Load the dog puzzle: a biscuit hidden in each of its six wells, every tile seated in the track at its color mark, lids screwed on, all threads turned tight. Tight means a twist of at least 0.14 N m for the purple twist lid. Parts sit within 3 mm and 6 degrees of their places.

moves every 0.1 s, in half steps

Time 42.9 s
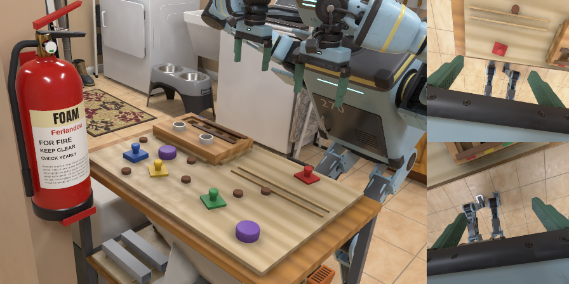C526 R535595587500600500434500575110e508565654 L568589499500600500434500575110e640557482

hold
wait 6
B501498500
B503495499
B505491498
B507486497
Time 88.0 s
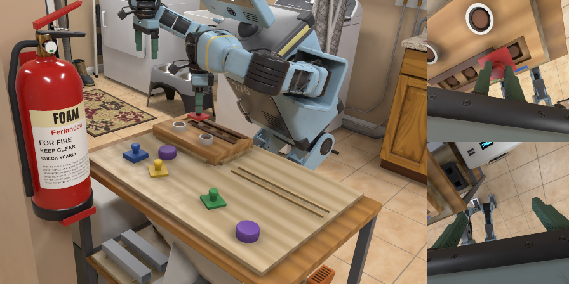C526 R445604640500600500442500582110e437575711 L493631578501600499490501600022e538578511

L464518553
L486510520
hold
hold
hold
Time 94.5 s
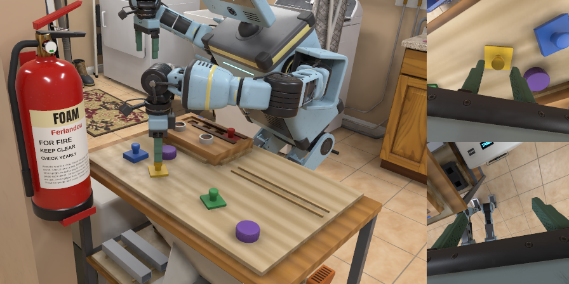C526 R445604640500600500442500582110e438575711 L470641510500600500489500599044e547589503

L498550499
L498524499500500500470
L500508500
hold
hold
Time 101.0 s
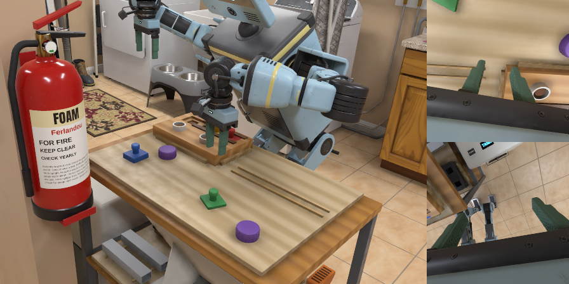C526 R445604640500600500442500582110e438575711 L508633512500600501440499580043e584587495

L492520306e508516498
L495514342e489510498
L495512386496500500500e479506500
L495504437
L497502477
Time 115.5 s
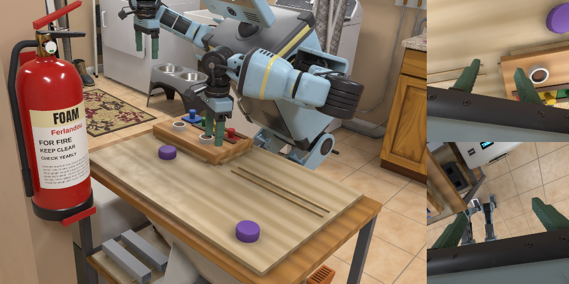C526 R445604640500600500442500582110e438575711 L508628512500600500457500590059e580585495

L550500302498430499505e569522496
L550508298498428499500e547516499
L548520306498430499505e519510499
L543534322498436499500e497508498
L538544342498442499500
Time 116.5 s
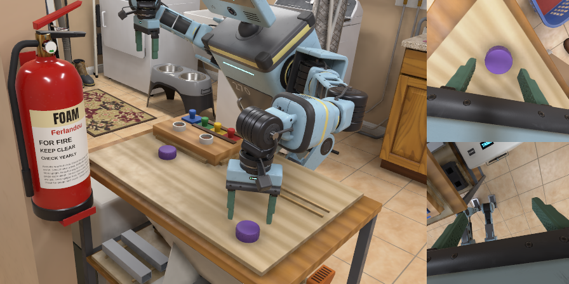C526 R445604640500600500442500582110e438575711 L527640444500600500401500514072e585592494

hold
hold
hold
hold
hold
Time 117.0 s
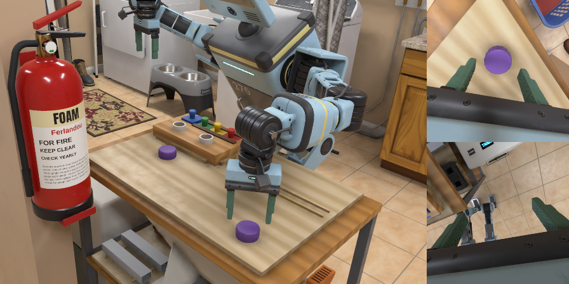C526 R445604640500600500442500582110e438575711 L526640444500600500401500514072e584592494

hold
hold
hold
hold
hold
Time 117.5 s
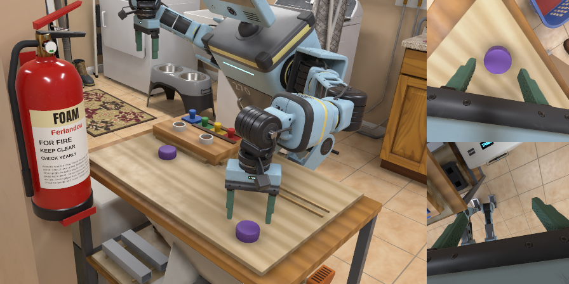C526 R445604640500600500442500582110e438575711 L526640444500600500401500514072e584592494

L498530499
L499554497500500500490
L501548498
L500524500500500500471
hold
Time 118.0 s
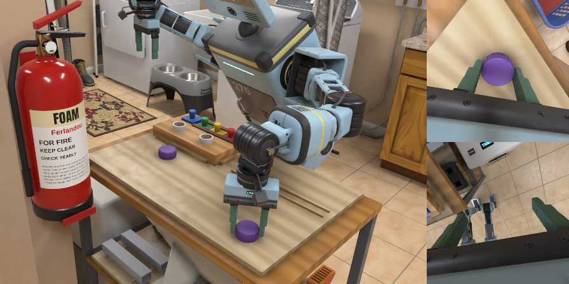C526 R445604640500600500442500582110e438575711 L526649443500600500401500514051e584596494

hold
hold
L502496501
L499472506500496500500
Re500502500 L496444519499492502500e508474502
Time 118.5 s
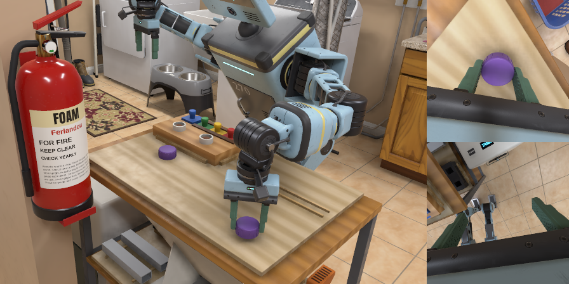C526 R445604640500600500442500582110e438575711 L526645444500600500401500512051e585595494

L486422556500484500500e523468504
L478418598500478500500e530470504
L469446630502476501500e530480504
L465480648503476499500
L461498667503474499500
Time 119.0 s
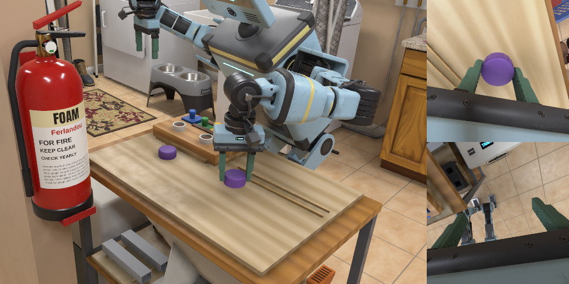C526 R445604640500600500442500582110e437575711 L518631475500600499400500492051e592589495

L456500683502472501500
L454502691502472501500e463488500
L454502691503472499500e439476502
L456502687503472499500e421472505
L458504677503472499500e402472513
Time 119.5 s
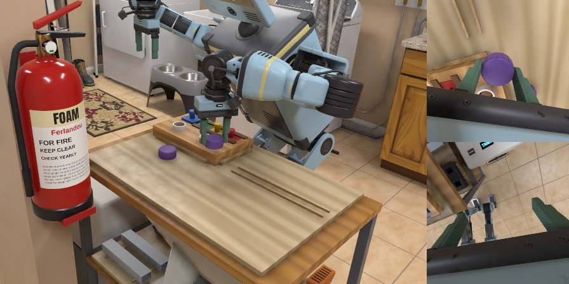C526 R445604640500600500442500582110e438575711 L506631524500600499406500466051e580585495

L465506644503472499500e407476518
L477510595503476499500e434488515
L488510553502484501500e462494510
L495506520
L499502506502498501500
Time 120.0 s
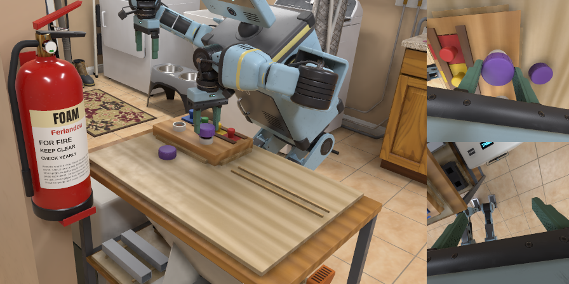C526 R445604640500600500442500582110e438575711 L502633542500600499412500453051e565581498

hold
hold
hold
hold
hold
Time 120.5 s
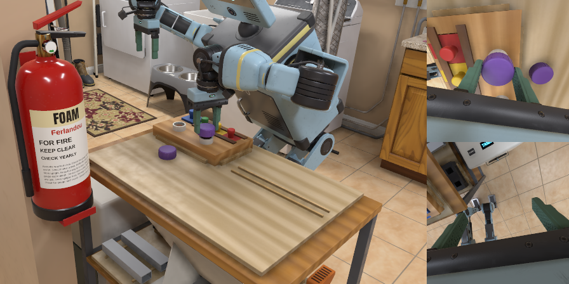C526 R445604640500600500442500582110e438575711 L502633542500600500412500453051e565581498

hold
hold
hold
hold
L502506497
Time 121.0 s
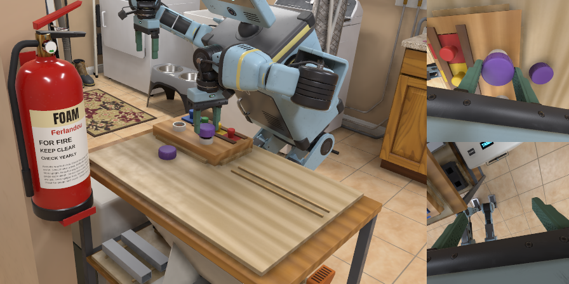C526 R445604640500600500442500582110e438575711 L502633542500600500412500453051e565581498

L503514495
L502516497
L500514500
L500514500
L500520500
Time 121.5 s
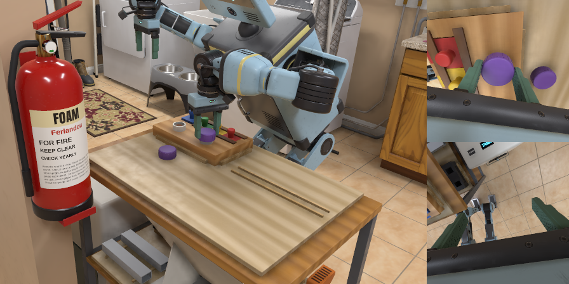C526 R445604640500600500442500582110e438575711 L502637542500600500412500453051e566583498

hold
hold
hold
hold
hold
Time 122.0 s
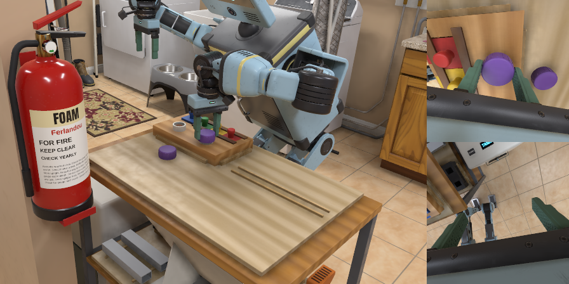C526 R445604640500600500442500582110e438575711 L502638542500600500412500453051e566584498

hold
L501504498500548500500
L501504498500598500500e498510499
L501504498498616499500
L501504498498618499500
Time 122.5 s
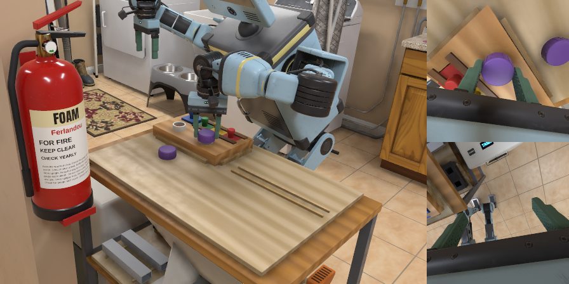C526 R445604640500600500442500582110e438575711 L502638542500600500402500518051e565585497

L501504498500618500500e498512499
L501504498500620500500
L501504498500618500500e497508501
L501504498500618500500
L501504498500620500500
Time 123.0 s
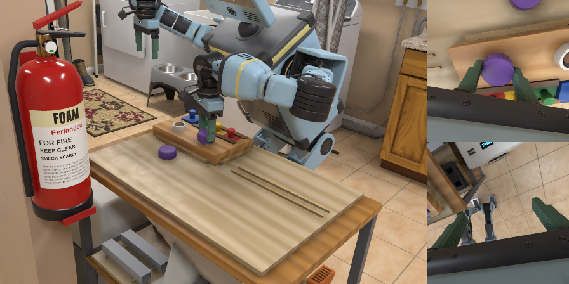C526 R445604640500600500442500582110e438575711 L502638542500600500470500595051e565588497

L501504498498620499500e498506499
L501504498498618499500
L502504497500618500500
L502504497500618500500
L502504497498618499500e501506498
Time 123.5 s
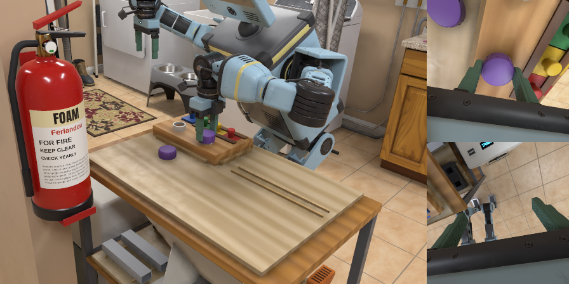C526 R445604640500600500442500582110e438575711 L502638542500600501572500570051e564591497

L502504497498618499500
L502504497498618499500
L502504497498620499500e497506501
L500504496498618499500
L500504496498618499500
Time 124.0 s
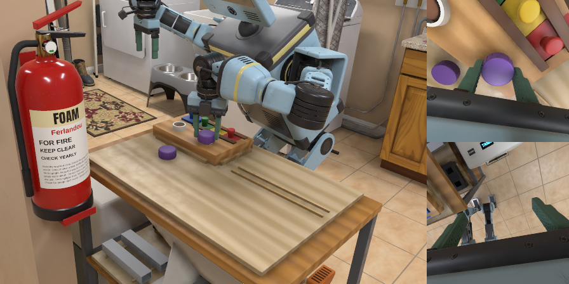C526 R445604640500600500442500582110e438575711 L502638542500600501595500469051e564593497

L500504496499618502500
L500504496499618502500e503504499
L499504497498618499500
L499504497500618500500
L499504497500618500500
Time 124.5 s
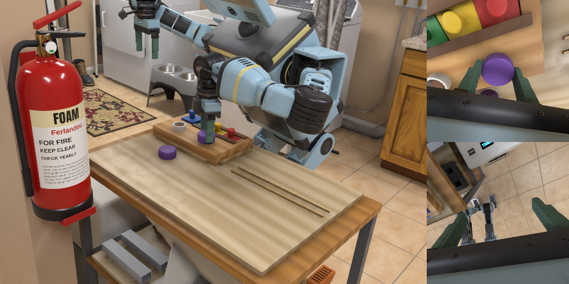C526 R445604640500600500442500582110e438575711 L502638542500600500516500401051e564595497

L499504497499618502500e500508500
L499504497500612500500
L499504497500572500500
L499504497500528500513
hold
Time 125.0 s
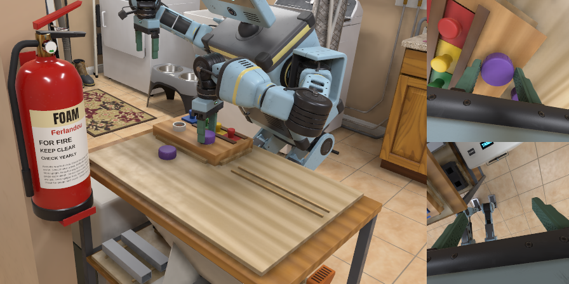C526 R445604640500600500442500582110e438575711 L502639542500600500453500412063e563597497

hold
hold
L500498500500494500500
L500498500500456500500e503492499
L500498500499414502500
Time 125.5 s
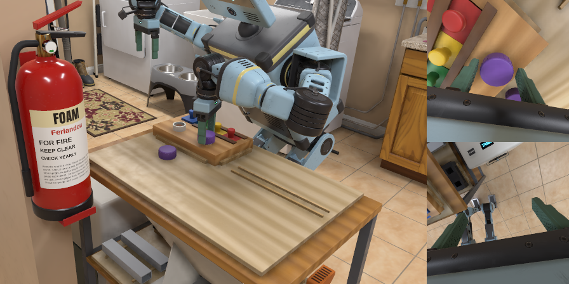C526 R445604640500600500442500582110e438575711 L502639542500600500474500403064e564597497

L500498500499396502500
L500500500500392500500e503490499
L500500500500390500500
L500500500500392500500
L500500500500390500500e499490502
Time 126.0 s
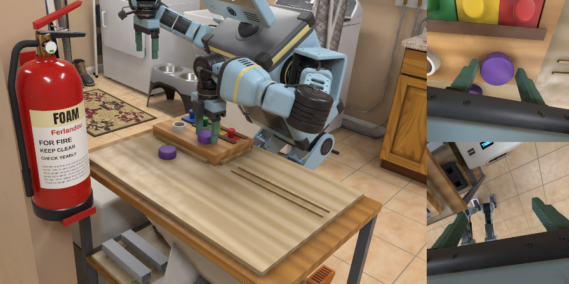C526 R445604640500600500442500582110e438575711 L502639542500600500568500427064e564595497

L500500500500392500500
L500498500500392500500
L500500500500390500500
L500500500500390500500e503492499
L500500500500392500500
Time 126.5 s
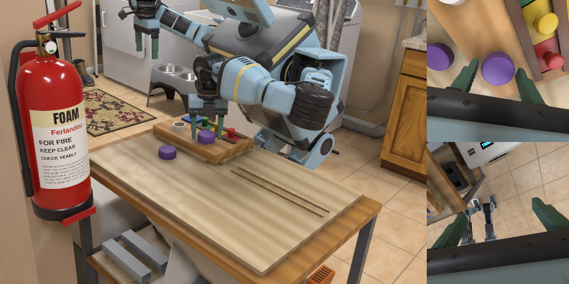C526 R445604640500600500442500582110e438575711 L502639542500600500598500519064e564593497

L500500500500392500500e502488501
L500500500500390500500
L500500500500392500500
L500502500500392500500e503492499
L500500500500390500500
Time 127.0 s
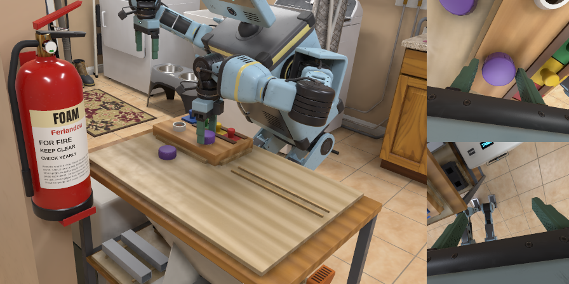C526 R445604640500600500442500582110e438575711 L502639542500600500535500594064e564591497

L500498500500398500500
L500500500500428500500
L500500500500464500476
L500500500500486500500
hold
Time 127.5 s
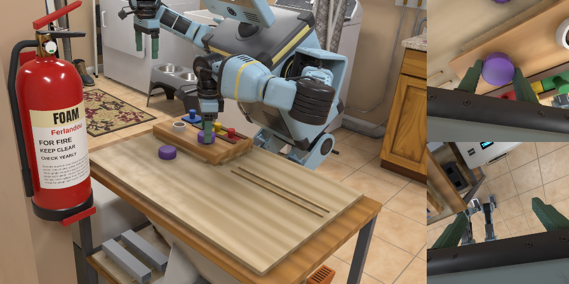C526 R445604640500600500442500582110e438575711 L502639542500600500490500599051e564590497

hold
L500500500500510500500e503492499
L500502500500550500500
L500502500500594500500
L500502500500614500500
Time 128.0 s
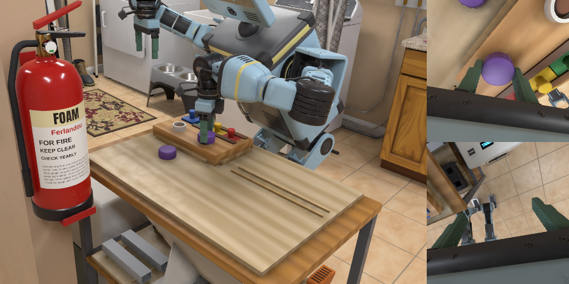C526 R445604640500600500442500582110e438575711 L502639542500600500526500597050e564590497

L500502500500618500500e501506498
L500502500500618500500
L500502500500618500500
L500502500500618500500e497508501
L500502500500620500500
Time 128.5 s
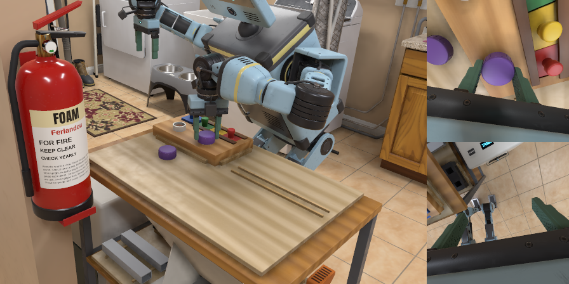C526 R445604640500600500442500582110e438575711 L502639542500600500598500521050e564593497

L500502500500620500500
L500502500500618500500e501508498
L500502500500620500500
L500502500500618500500e500504500
L501502498500618500500
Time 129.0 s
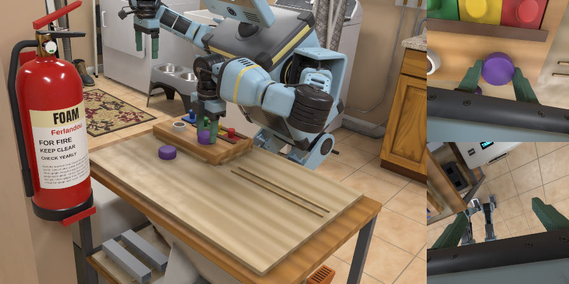C526 R445603640500600500442500582110e438575711 L502639542500600500553500415050e564595497

L501502498500618500500
L501502498498618499500e497506501
L501502498498612499500
L501502498498586499500
L501502498498556499500
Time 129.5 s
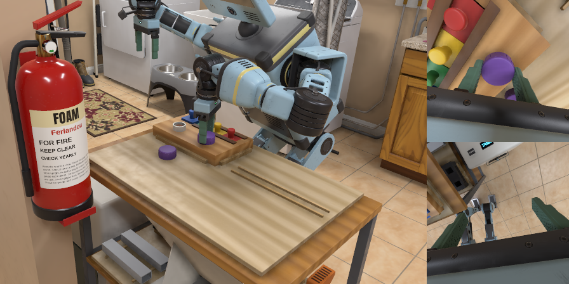C526 R445604640500600500442500582110e438575711 L502639542500600500467500405050e564597497

L501502498498528499500
hold
hold
L501502498498502499500
hold
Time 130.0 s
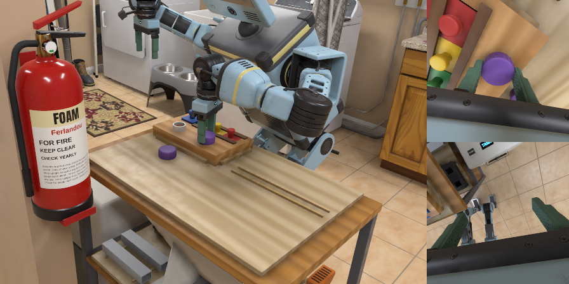C526 R445604640500600500442500582110e438575711 L502639542500600500456500410050e563597497

hold
L501502498498500499514
hold
hold
hold
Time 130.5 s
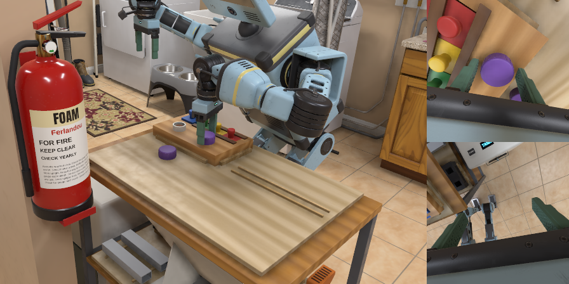C526 R445604640500600500442500582110e438575711 L502640542500600500456500410064e563597497

L500492500
L500470500500498500500
L496450500500486500500
L483456497500454500500e488470505
L468474491500424500503e482472508
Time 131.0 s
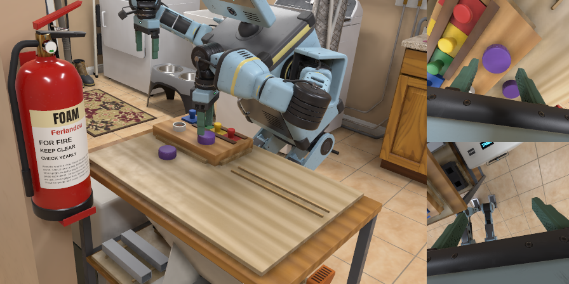C526 R445604640500600500442500582110e438575711 L500631541500600500478500402064e562593497

L451488485500408500500e471482511
L437498482500404500500e459490515
L430504480500402500500e459496515
L429510479499402502504e460496516
L433528480499402502500e460506516
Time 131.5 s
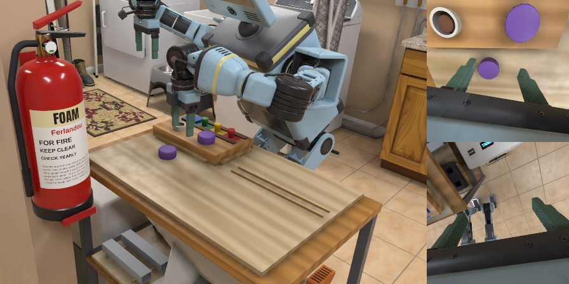C526 R445604640500600500442500582110e438575711 L482632536500600500563500422071e552590501

L439540481499402502500e463512516
L455536486499412502500e475512511
L473526491499428502500e484510507
L488514497500460500500e494506503
L497506501500488500500
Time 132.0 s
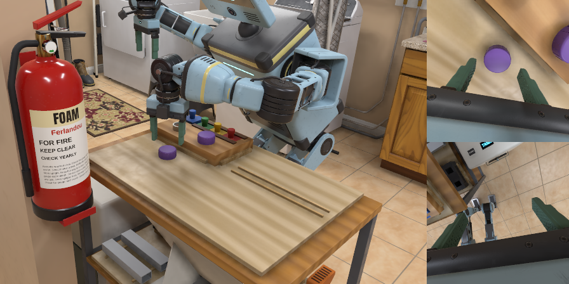C526 R445604640500600500442500582110e438575711 L474639533500600500596500472071e545592504

L500500500
hold
hold
hold
hold
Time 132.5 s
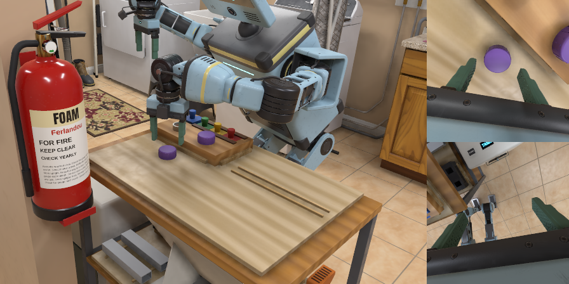C526 R445604640500600500442500582110e438575711 L474639533500600500596500472071e545592504

hold
hold
hold
hold
hold
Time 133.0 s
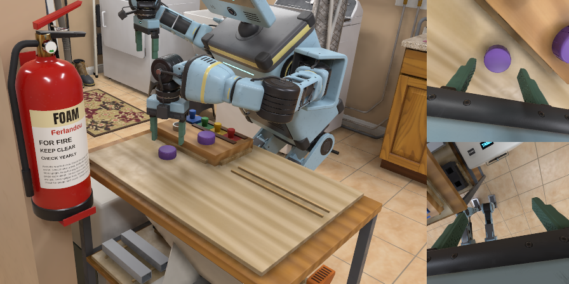C526 R445604640500600500442500582110e438575711 L474639533500600500596500472071e545592504

L499522502
L498542503
L499544502
L500534500500500500491
L500524500
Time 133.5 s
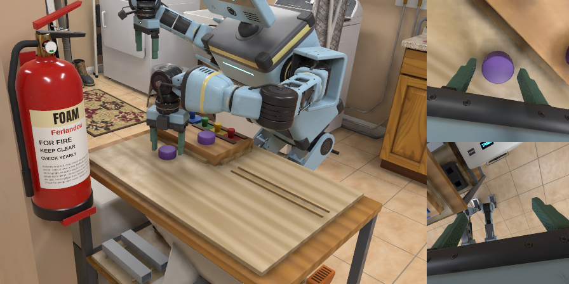C526 R445604640500600500442500582110e438575711 L474648534500600500596500472064e545597504

L500512500500500500469
hold
L500502500
hold
L500498500500496500500
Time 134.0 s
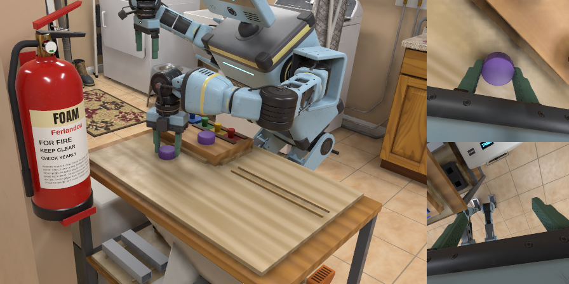C526 R445604640500600500442500582110e438575711 L474649534500600500596500472051e545598504

L501472503500478500500
L500442507500454500500e498466503
L503422515500424500500e493452508
L506418522500402500500e498444508
L506446529500396500500e501446510
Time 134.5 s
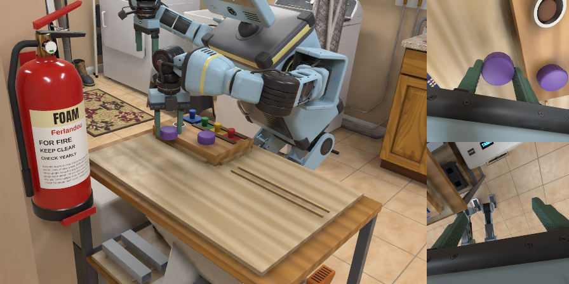C526 R445604640500600500442500582110e438575711 L474632537500600500594500534051e544588505

L507480532500396500500e499458509
L507498532500394500500e496480507
L508498530500396500500e497486505
L508500530502396501500e497486505
L508500530502396501500e496484507
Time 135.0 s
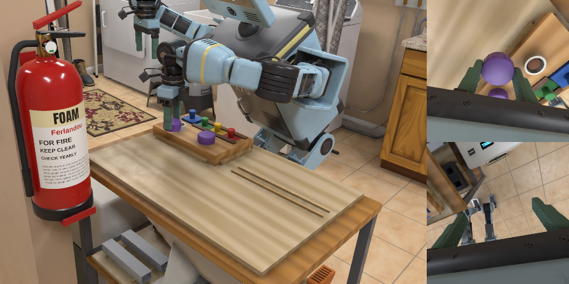C526 R445604640500600500442500582110e438575711 L477631546500600500525500597051e544581507

L508500530500398500500e496484507
L505500531500398500500e492484509
L507500532502398501500e491492508
L508500530502394501500
L509500533502392501500
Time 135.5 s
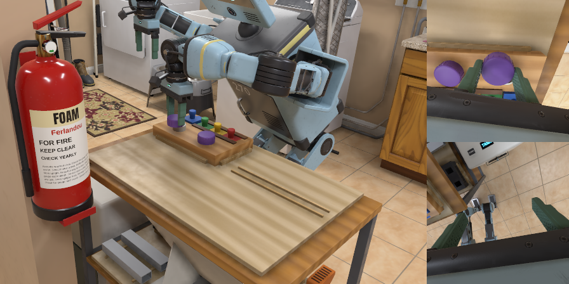C526 R445604640500600500442500582110e438575711 L478631554500600500434500575051e542578509

L509500533500390500500e493478512
L507500532500390500500e492476514
L507502532500390500500e495474513
L507506525502396501500e495478513
L504508516502408501500
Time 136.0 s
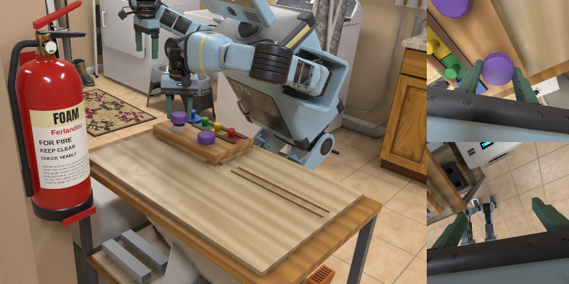C526 R445604640500600500442500582110e438575711 L480632562500600500401500486051e540572512

L503508511500432500500
L501504503500468500500
hold
L500500500
hold
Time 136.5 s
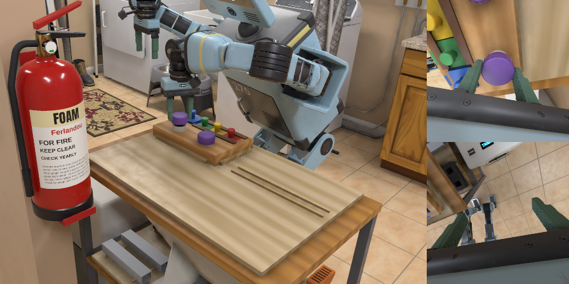C526 R445604640500600500442500582110e438575711 L481633563500600500406500465051e540571513

hold
hold
hold
hold
hold
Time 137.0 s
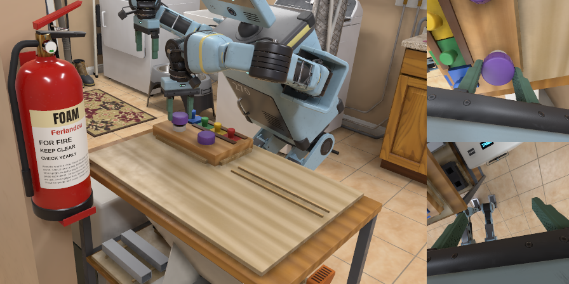C526 R445604640500600500442500582110e438575711 L481633563500600500406500465051e540571513

hold
hold
L500508500
L498514499
L498516499
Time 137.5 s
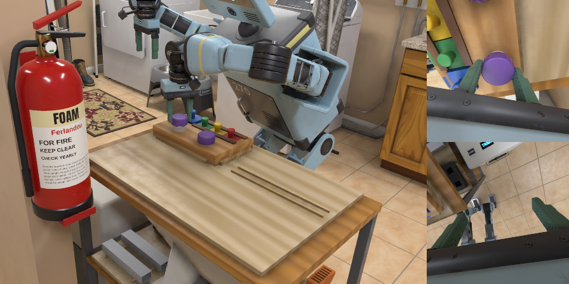C526 R445604640500600500442500582110e438575711 L480635563500600500406500465051e539572513

L500516500
L502516501
L501514498
L500508500
hold
